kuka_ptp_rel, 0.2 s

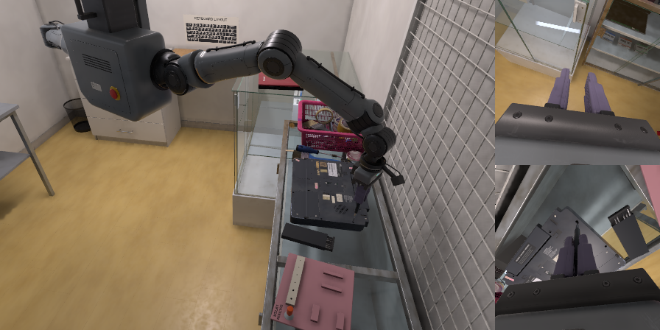R joints -1 115 -67 67 -29 47 1, 135 -845 1097, 0 0 -100, -98 22 0, 9. L joints 60 83 -64 123 -43 9 -105, 477 259 1164, 43 -61 -67, -82 -57 0, 26. Torso joints 545. Base. Camera -663 -917 1758, 68 42 -60, 53 -84 2

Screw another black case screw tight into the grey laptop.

R: PTP_REL {A1 -0.01, A2 -0.68, A3 0.01, A4 -0.10, A5 0.16, A6 -0.58, A7 0.07}
R: GRIP(0.3)
